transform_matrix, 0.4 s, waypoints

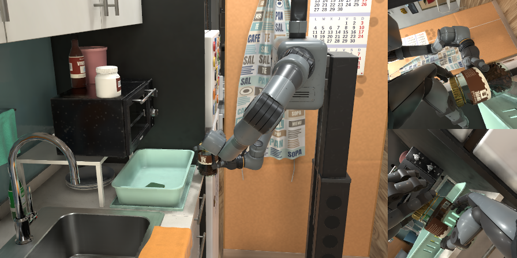R 386 12 71, 59 81 1, 81 -59 -3, 74, tips 15 2 124, 28 92 125, 6 93 125, -17 94 121. L 387 16 158, 62 -70 -37, 73 68 -7, 96, tips 17 11 123, 29 -104 124, 6 -104 125, -18 -104 121. Camera 252 1530 689, 12 -95 -29, -99 -12 -2
right matrix: 0.018 0.810 0.587 0.386 -0.024 -0.586 0.810 0.012 1.000 -0.029 0.009 0.071; gripper: 0.074; thumb: 0.015 0.002 0.124; index: 0.028 0.092 0.125; middle: 0.006 0.093 0.125; ring: -0.017 0.094 0.121
left matrix: -0.304 0.727 0.616 0.387 0.222 0.683 -0.696 0.016 -0.927 -0.075 -0.369 0.158; gripper: 0.096; thumb: 0.017 0.011 0.123; index: 0.029 -0.104 0.124; middle: 0.006 -0.104 0.125; ring: -0.018 -0.104 0.121

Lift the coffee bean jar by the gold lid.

right matrix: 0.018 0.804 0.595 0.387 -0.025 -0.594 0.804 0.011 1.000 -0.030 0.010 0.071; gripper: 0.059; thumb: 0.018 0.047 0.117; index: 0.026 0.064 0.123; middle: 0.006 0.079 0.124; ring: -0.017 0.087 0.121
left matrix: -0.293 0.710 0.640 0.386 0.190 0.699 -0.689 0.015 -0.937 -0.080 -0.339 0.155; thumb: 0.017 0.011 0.122; index: 0.029 -0.103 0.124
